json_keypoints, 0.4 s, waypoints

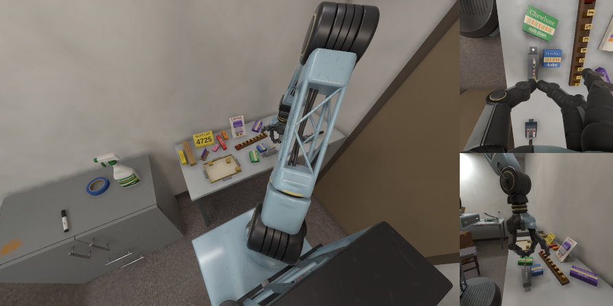R 529 -412 144, 8 0 -100, 100 -4 8, 0, tips 0 -11 175, 30 95 177, 0 10 177, -30 95 176. Camera 8 169 888, 57 -29 -77, -45 -89 0
{"arm": {"points": [518.8, -411.8, 263.3, 518.6, -411.3, 142.8, 538.5, -412.1, 144.5], "thumb": [0.0, -10.8, 175.2], "index": [30.3, 94.7, 176.5], "middle": [0.0, 10.1, 177.3], "ring": [-30.3, 94.8, 176.0]}}

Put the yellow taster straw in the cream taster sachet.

{"arm": {"points": [517.4, -411.2, 241.6, 517.3, -410.6, 121.2, 537.2, -411.4, 122.8], "thumb": [0.0, -4.6, 172.6], "index": [30.3, 94.6, 176.6], "middle": [0.0, 0.3, 173.1], "ring": [-30.3, 94.7, 176.1]}}
